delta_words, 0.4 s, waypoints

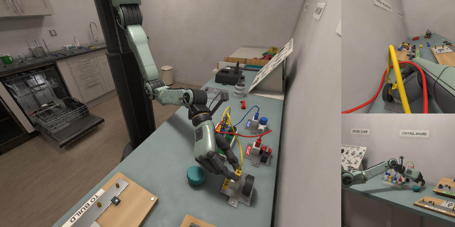R 160 392 272, 64 63 -44, -56 -1 -83, 3, tips 21 40 148, 22 72 150, 8 53 76, -13 52 68. Base. Camera 459, -3 56 83, 100 6 0

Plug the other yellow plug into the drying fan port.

R right 1 down 20 tipleft 1 close 3t505541481i508459479m500500500r500500499 B500500500
